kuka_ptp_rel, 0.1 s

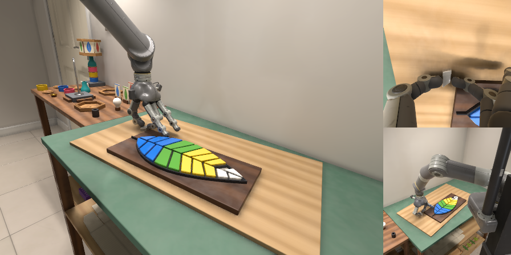R joints -80 73 -40 89 47 49 50, 427 451 27, 3 -3 -100, 66 -75 4, 18, tips 0 -22 158, 30 125 157, 0 19 160, -30 122 159. Torso joints 889. Base. Camera 356 -275 339, 31 87 -39, 95 -31 6

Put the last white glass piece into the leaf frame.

GRIP(15.1)
SET_thumb({thumb_x 0.0, thumb_y 2.1, thumb_z 0.5})
SET_middle({middle_x 0.0, middle_y -1.9, middle_z 0.1})
